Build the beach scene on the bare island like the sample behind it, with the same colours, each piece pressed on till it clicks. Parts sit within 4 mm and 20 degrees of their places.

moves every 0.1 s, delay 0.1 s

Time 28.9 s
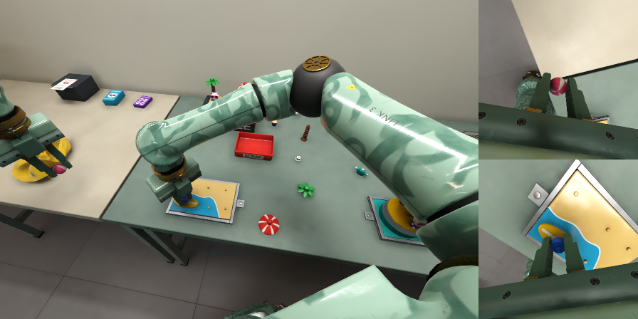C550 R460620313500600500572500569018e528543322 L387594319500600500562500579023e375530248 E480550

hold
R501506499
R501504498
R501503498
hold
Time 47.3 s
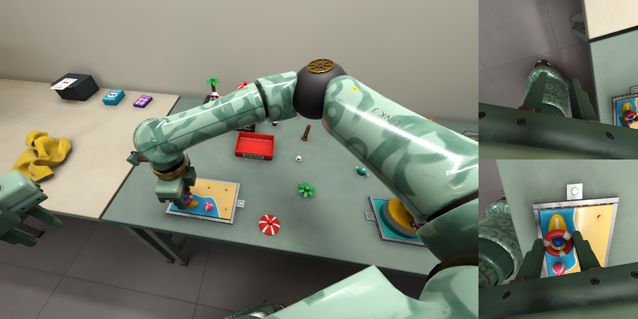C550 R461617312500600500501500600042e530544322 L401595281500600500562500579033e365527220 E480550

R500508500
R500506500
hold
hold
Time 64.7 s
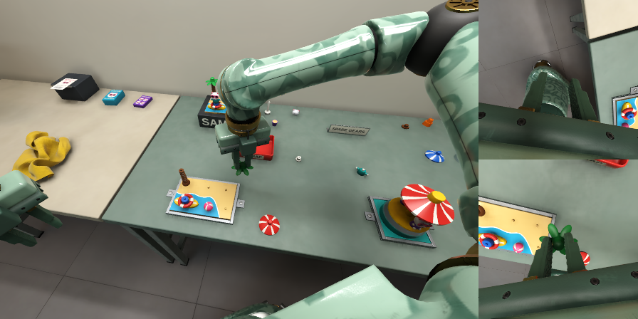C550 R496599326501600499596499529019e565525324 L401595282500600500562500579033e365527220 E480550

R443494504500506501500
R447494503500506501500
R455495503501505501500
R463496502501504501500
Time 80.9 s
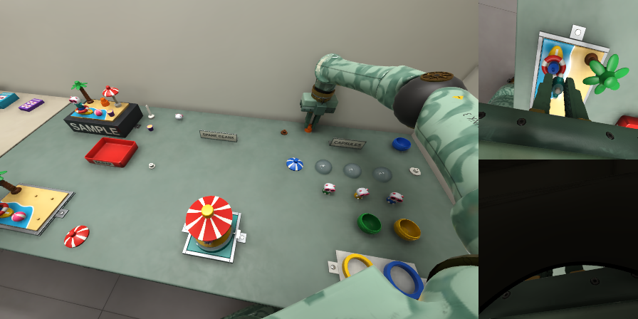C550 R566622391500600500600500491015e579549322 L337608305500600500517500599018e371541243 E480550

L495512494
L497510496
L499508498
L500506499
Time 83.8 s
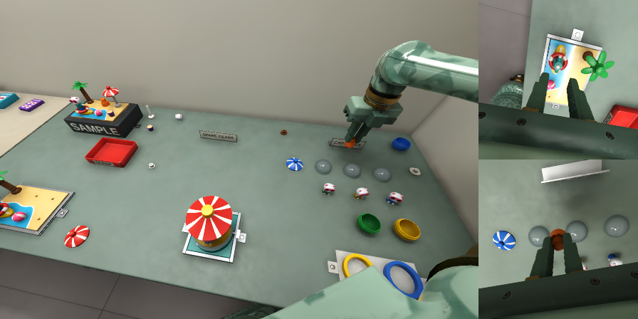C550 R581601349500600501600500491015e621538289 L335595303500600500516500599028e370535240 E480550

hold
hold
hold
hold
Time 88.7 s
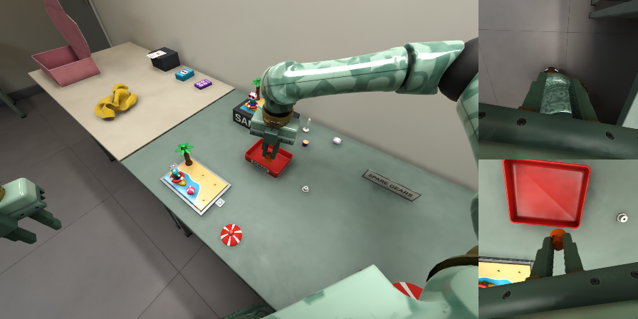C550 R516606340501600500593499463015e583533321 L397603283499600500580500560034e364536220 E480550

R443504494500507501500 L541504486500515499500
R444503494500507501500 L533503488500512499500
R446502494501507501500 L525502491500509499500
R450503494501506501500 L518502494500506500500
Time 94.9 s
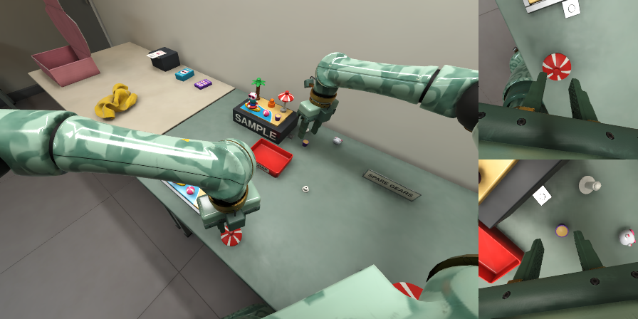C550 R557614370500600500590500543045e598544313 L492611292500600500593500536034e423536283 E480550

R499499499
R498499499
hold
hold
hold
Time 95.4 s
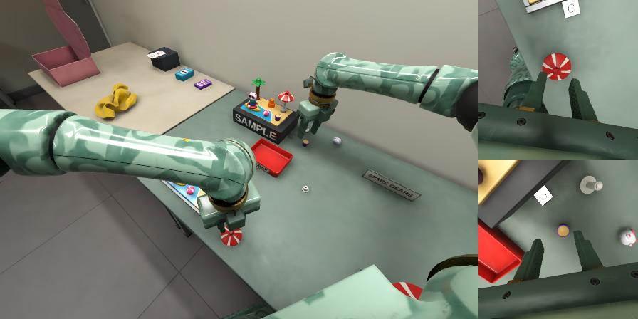C550 R556614370500600500590500543045e598544313 L492611292500600500593500536034e423536283 E480550

R502508500500500500494
R504516501
R505521502
R504523501
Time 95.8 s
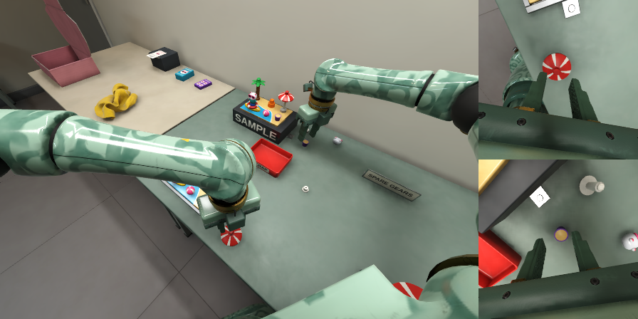C550 R557618370500600500590500543039e598546313 L492611292500600500593500536034e423536283 E480550

R502519500
R501512500
R500506499
hold
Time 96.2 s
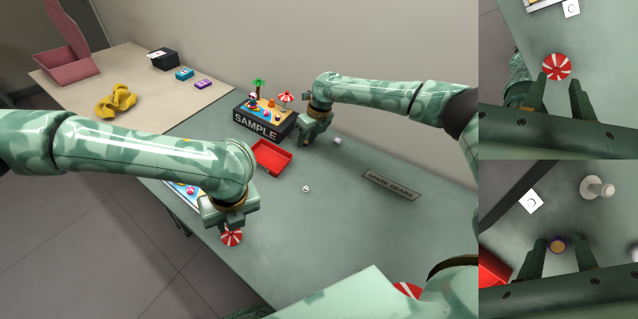C550 R558626371500600500590500543039e596549313 L492611292500600500593500536034e423536283 E480550

hold
hold
R500499500500500500461
hold
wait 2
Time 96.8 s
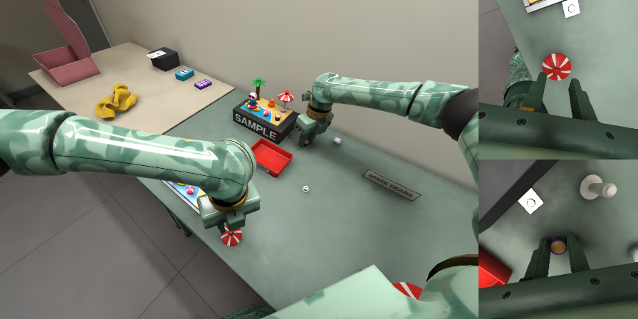C550 R558626371500600500590500543022e596550313 L492611292500600500593500536034e423536283 E480550

hold
hold
R500490499 L489496497
R499479499 L477492494
R495467496 L465491492
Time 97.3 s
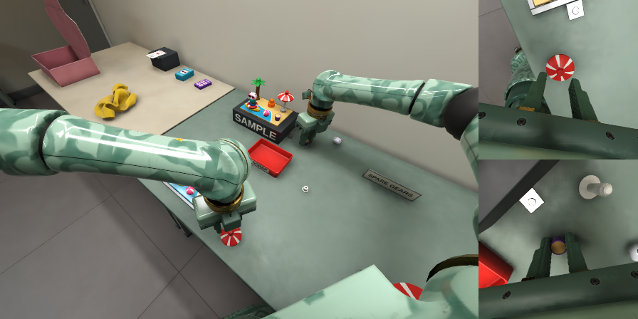C550 R558623370500600500590500543022e597549313 L488610291500600500593500536034e420536282 E480550

R490461492 L456493490
R476468483 L450496488e452498477
R461480473 L446497488e449501471
R453492468 L444498488
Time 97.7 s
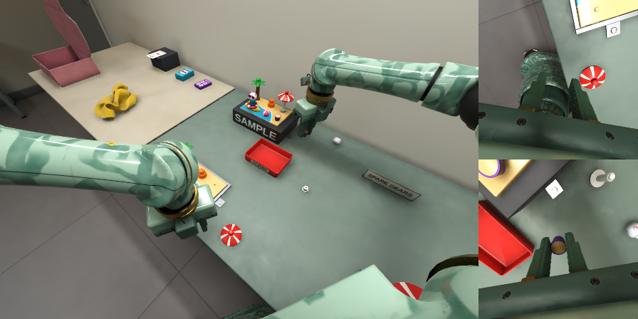C550 R550609365500600500590500543022e598543313 L468607286501600500593499536034e402533275 E480550

R452500467 L444498487
R452504467499500500500e478497513 L445498487
R451504467e474496514 L446498488
R451504466 L447498489
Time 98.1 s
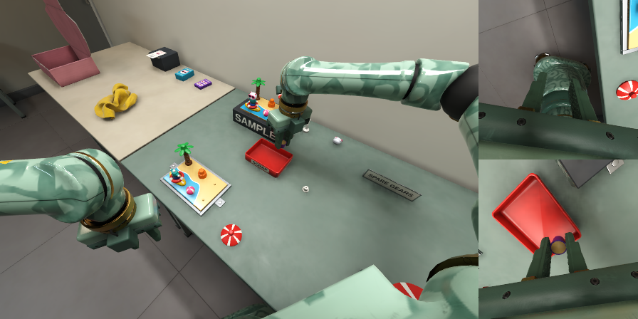C550 R529609351500600500590500543022e592541317 L444606281501600500593499536034e381533257 E480550

R452504466 L452498489
R452504467 L459498491
R452504467 L466499493
R452504467 L475499494
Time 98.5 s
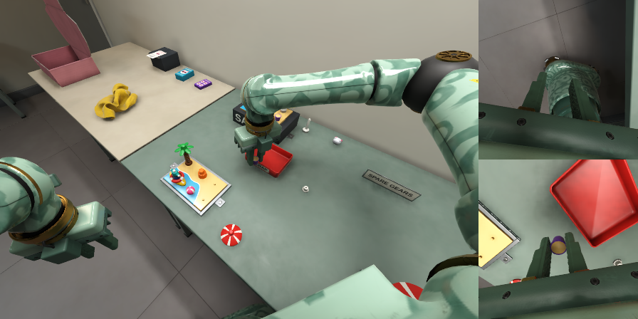C550 R507611337500600500590500543022e578541323 L424605277500600500593500536034e369534236 E480550

R453504468 L483499495
R455503469 L491499498
R458503471 L497500499
R464503475
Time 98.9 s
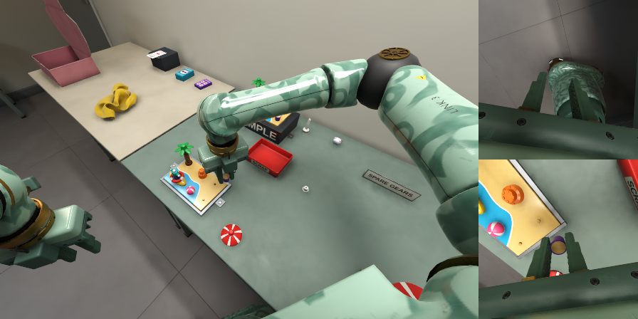C550 R486613323500600500590500543022e558541326 L418605275500600499593500536034e366535228 E480550

R471502480 L500500500501500500500
R479501485 L501499500
R485501489
R493500495499499500500
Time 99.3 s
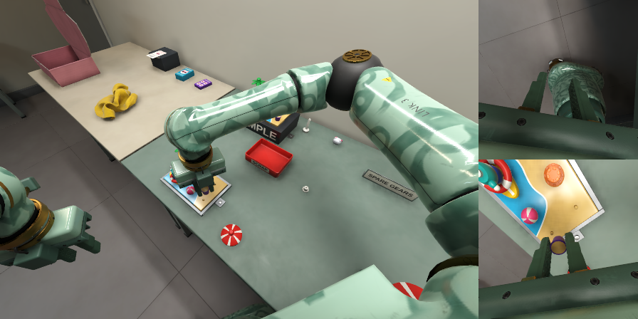C550 R474614315500600500590500543022e544542326 L418605275500600500593500536034e366535228 E480550

hold
R500499499
R500500499
hold
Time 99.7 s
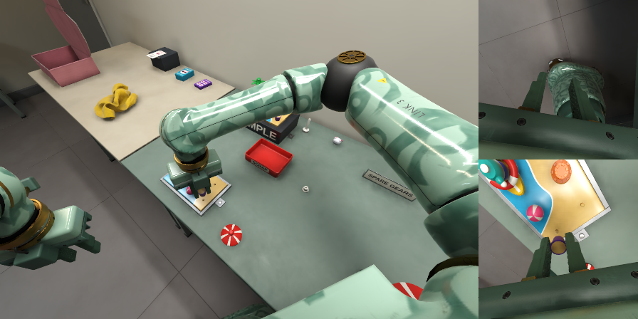C550 R473614314500600499590500543022e542542325 L418605275500600500593500536034e366535228 E480550

hold
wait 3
R501499500
hold
hold
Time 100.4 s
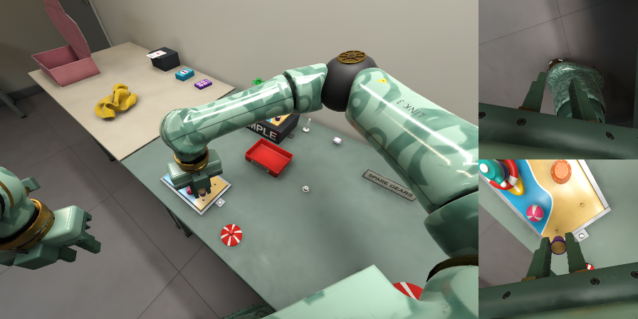C550 R473614314500600499590500543022e542542325 L418605275500600500593500536034e366535228 E480550

hold
R499507499
R498514499
R499514500
R499511500501501501500
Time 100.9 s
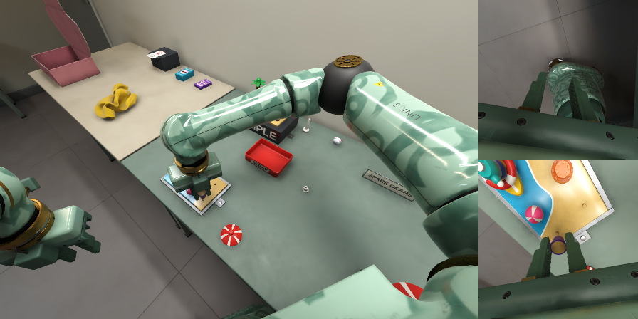C550 R473617314500600499590500544022e541544325 L418605275500600500593500536034e366535228 E480550

R499508499
R500506500
R500505500
R500504500
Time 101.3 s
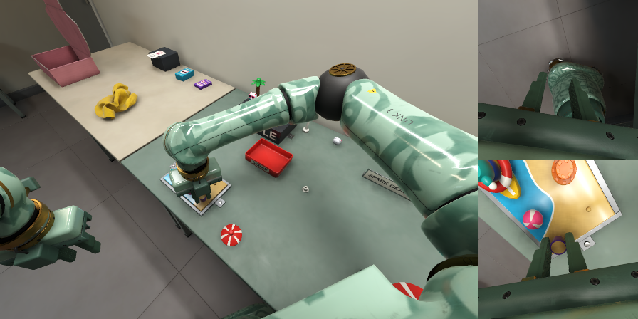C550 R472622314500600500590500543022e541547325 L418605275500600500593500536034e366535228 E480550

R501505500
R501505500
hold
hold
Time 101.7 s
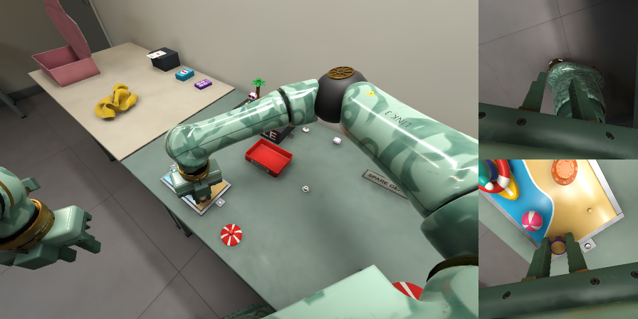C550 R472623315500600500590500543022e541548325 L418605275500600500593500536034e366535228 E480550

R501502500
R501501500
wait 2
R501500500500500500510
hold
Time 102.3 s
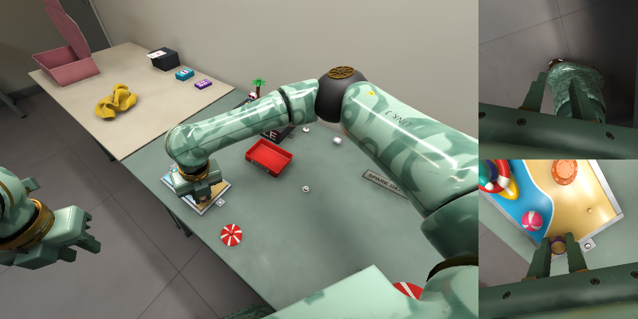C550 R472623314500600500590500543022e541548325 L418605275500600500593500536034e366535228 E480550

R500499500
R500497499 L502500500
R500489499 L511501502
R501479500500499500500 L523501504
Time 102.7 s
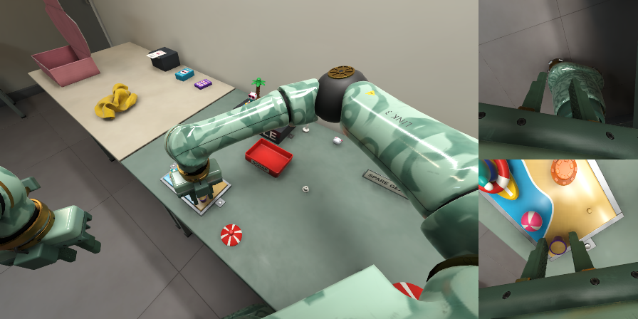C550 R472623314500600500590500543032e541548325 L418605275500600500593500536034e366535228 E480550

R503467502500498500500 L535502507
R507459505500498500500 L545503509
R520462516500497499500 L551503511
R534471528500496499500 L554503511
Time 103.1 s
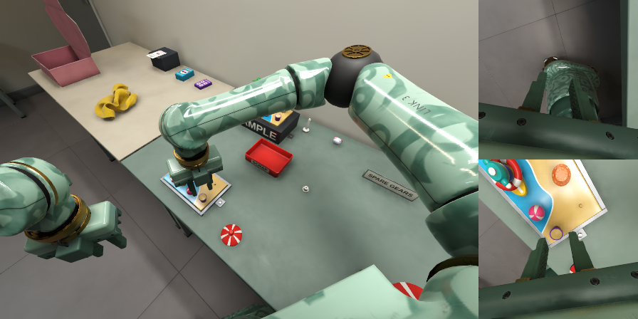C550 R474609316499600500589501545032e543538326 L433607278500600500593500536034e372534244 E480550

R542485534500496500500 L555503512500500500500
R545497537500497500500 L555503512
R545502538500497500500 L555504512e546505540
R545502538500497500500 L554504511500500499500e547507534
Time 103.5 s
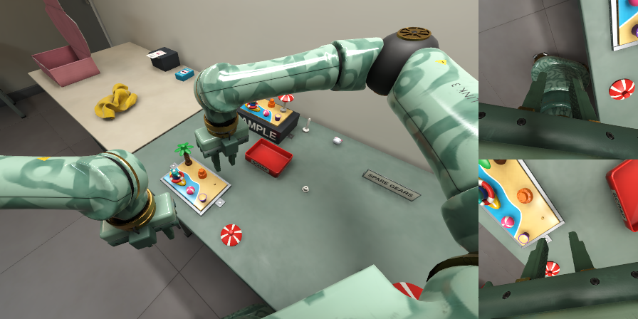C550 R491602330499600500587501550032e562535326 L457608284499600500594501535034e390533266 E480550

R546502539500497499500 L552503511e547505528
R546502539500496499500 L548502510e544504522
R545503538501496500500 L540502508
R545503538501497500500 L533502508
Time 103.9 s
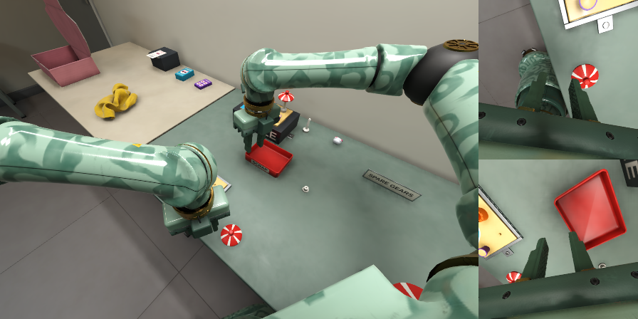C550 R511602347500600499584501555032e578538323 L479610289499600500594501535034e411535279 E480550

R545502538501497499500 L525501506
R545502538501496499500 L517501504
R545502539501496500500 L509500502
R544502538501497500500
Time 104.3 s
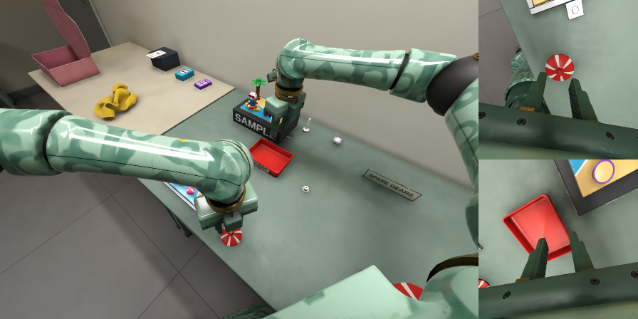C550 R532604364500600500581500559032e587541319 L491611291500600500594500535034e422536283 E480550

R543502536501497500500
R540502534501497499500
R534502530501497499500
R527501524
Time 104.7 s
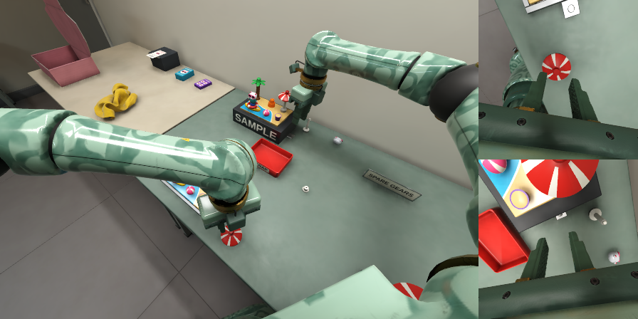C550 R551605379499600499578501563032e589543318 L492611291500600500594500535034e423536283 E480550

R519501518501499500500
R513500513
R506500506501499499500
hold
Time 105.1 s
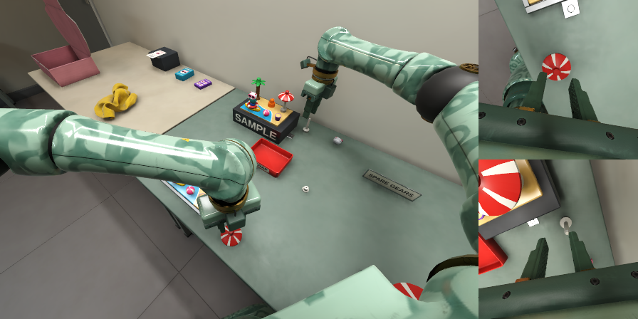C550 R561606388499600500576501565032e585545320 L492611291500600500594500535034e423536283 E480550

hold
hold
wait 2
R499499500
hold
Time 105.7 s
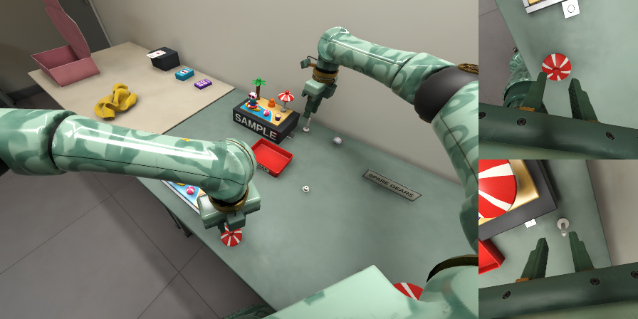C550 R561606388500600500576500565032e585545320 L492611291500600500594500535034e423536283 E480550

hold
hold
R503505501500500500493
R506513503
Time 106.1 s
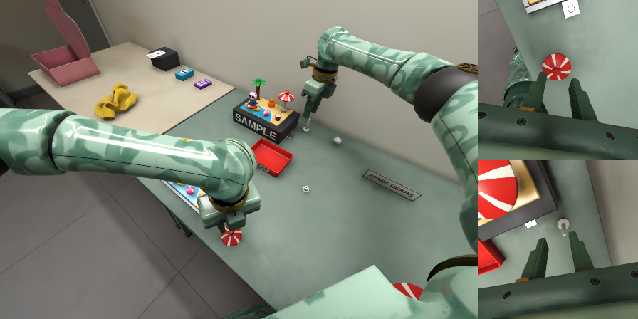C550 R561606388500600500576500565028e584545320 L492611291500600500594500535034e423536283 E480550

R506521503
R504526501
R501526500500500500500
R500522500
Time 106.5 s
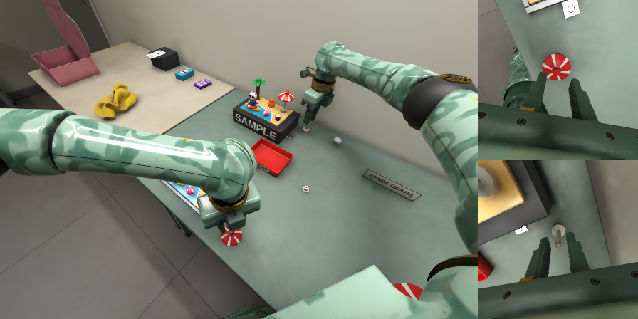C550 R563616389500600500576500565025e582549321 L492611291500600500594500535034e423536283 E480550

R500517500
R500511499
R500505499
hold
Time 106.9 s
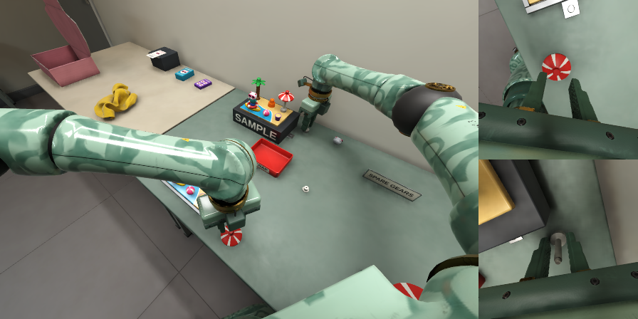C550 R563623389500600500576500565025e580553321 L492611291500600500594500535034e423536283 E480550

hold
hold
R500499500500500500475
hold
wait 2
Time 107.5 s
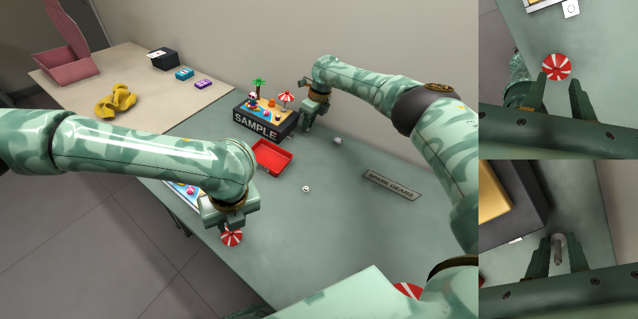C550 R563623389500600500576500565025e580553321 L492611291500600500594500535034e423536283 E480550

hold
hold
hold
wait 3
R501489499 L489496497
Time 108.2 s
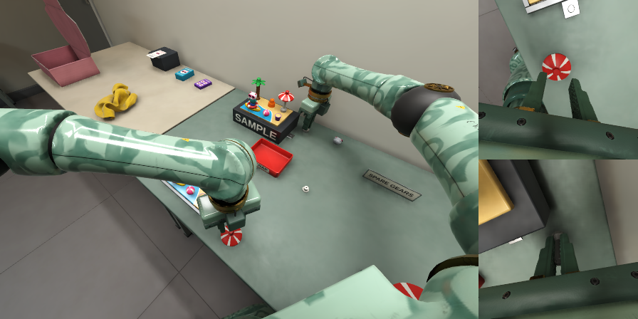C550 R563623390500600500576500565008e580553321 L492611291500600500594500535034e423536283 E480550

R500476499 L476492495
R496462497e509480499 L463491492
R491454493e511476498 L454493490
R478459482e514479496 L448495489e451498476
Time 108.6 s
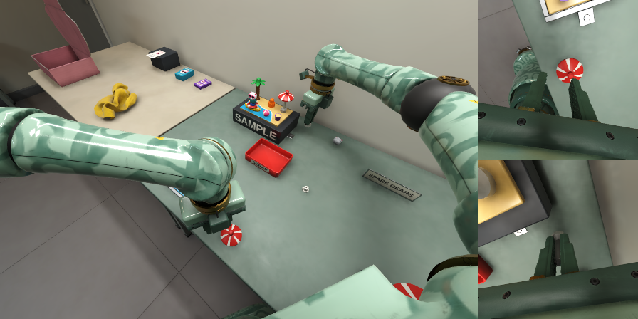C550 R563613389500600500576500565008e583548320 L482608289500600500594500535034e413534279 E480550

R464469471 L444497489e450500470
R455483465 L443497489e450500464
R451494462 L443497489e453500459
R449499461 L446498489e458501457
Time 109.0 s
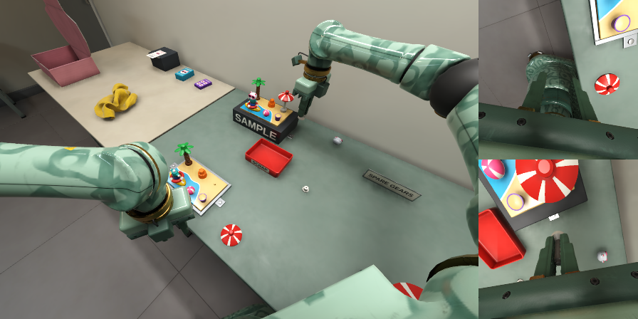C550 R549600379500600501576499565008e588541319 L458606285501600500594499535034e390533266 E480550

R449500460 L450498489e465502457
R449500460 L457498491
R449500461 L465499493
R449501461 L474499495
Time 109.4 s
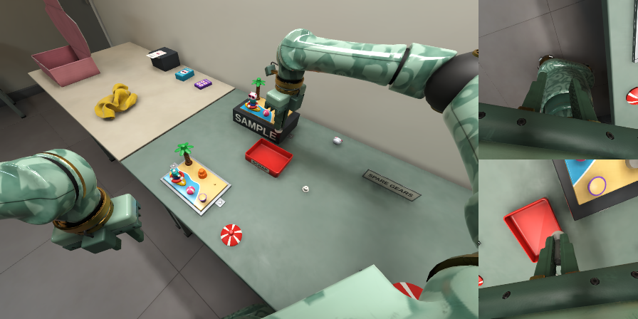C550 R526600362500600501576499565008e585539320 L436606281501600500594499535034e374534247 E480550

R450500461 L482499497
R450500461 L490499498
R450501462
R452505463499500501500
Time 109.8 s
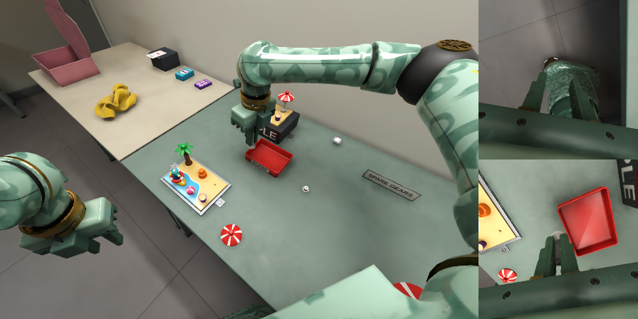C550 R504600346500600501576499565008e572538324 L428605279500600500594500535034e370534239 E480550

R456510466
R465516473
R474520480
R483519486
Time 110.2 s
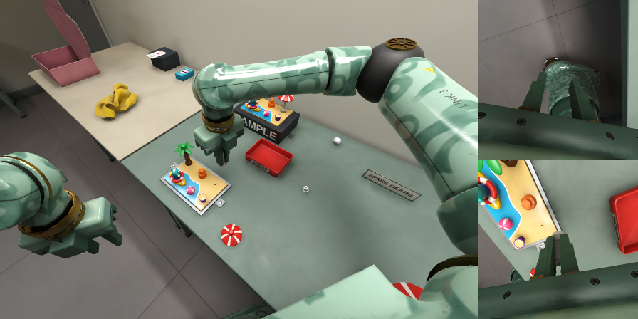C550 R485605332500600500576500565008e556539327 L428605279500600500594500535034e370534239 E480550

R489515491
R495507496
R499502499500500500500
hold
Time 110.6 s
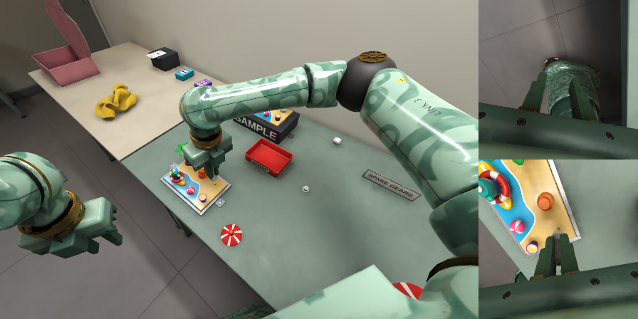C550 R479611327500600500576500565008e550543326 L428605279500600500594500535034e370534239 E480550

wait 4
R501499500
hold
hold
hold
R500508499
R500515499
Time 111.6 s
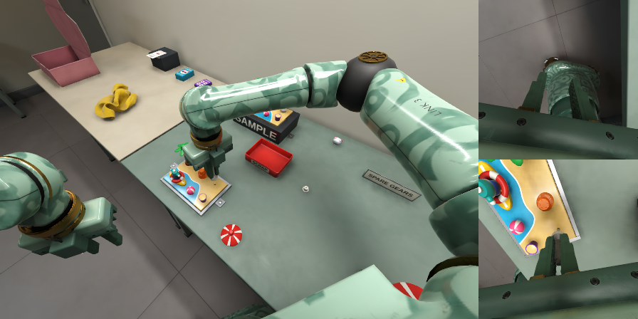C550 R479612328500600500576500565008e550543326 L428605279500600500594500535034e370534239 E480550

R500516499
R500513499
R500509499
R500506500
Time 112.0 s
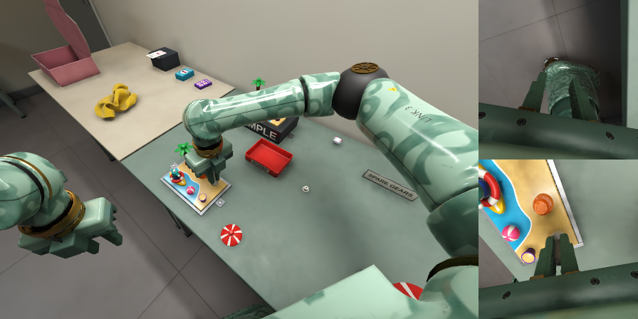C550 R479618327500600500576500565008e550547326 L428605279500600500594500535034e370534239 E480550

R500504500
R500504499
R500504499
R500506499
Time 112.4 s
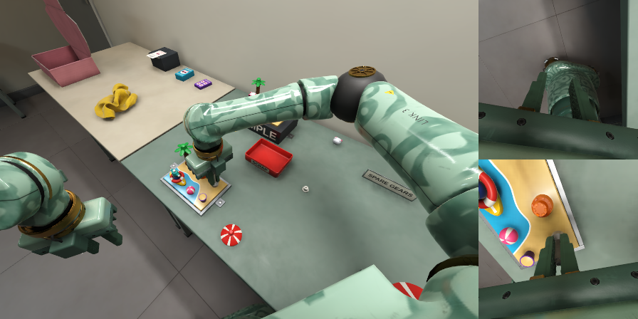C550 R479620327500600500576500565008e549548326 L428605279500600500594500535034e370534239 E480550

hold
hold
R500504500
R500502500
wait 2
R500500500499500500510
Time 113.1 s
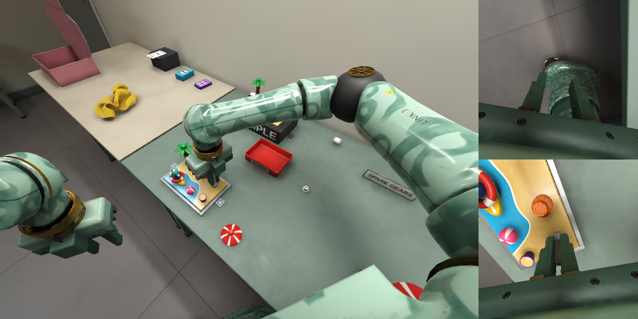C550 R479620327500600501576500565008e549548326 L428605279500600500594500535034e370534239 E480550

hold
R500499499
R501497499 L502500500
R501489499 L512501501
